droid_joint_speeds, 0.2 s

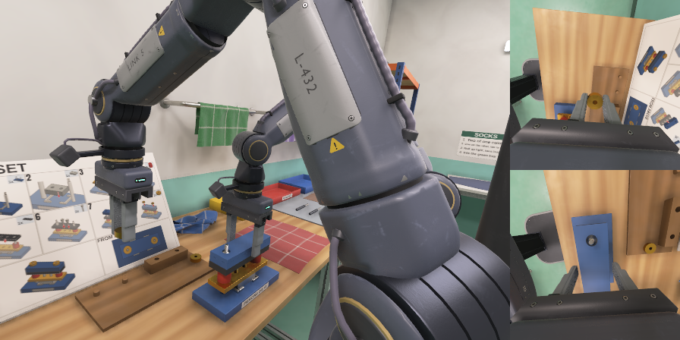R joints -22 37 11 110 -32 49 -29, 383 -28 114, 0 0 -100, 100 -9 0, 64. L joints -30 36 -32 89 -2 61 89, 506 184 182, 0 0 -100, 100 -9 0, 27. Torso joints 513. Base. Camera 87 443 406, 50 -84 -20, -84 -53 9

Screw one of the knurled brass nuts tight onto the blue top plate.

[0.00, -0.22, 0.11, -0.09, 0.15, 0.30, -0.11, 0.42, 0.00, 0.00, 0.00, 0.00, 0.00, 0.00, 0.00, 1.00, 0.000, 0.000, 0.000, 0.00]
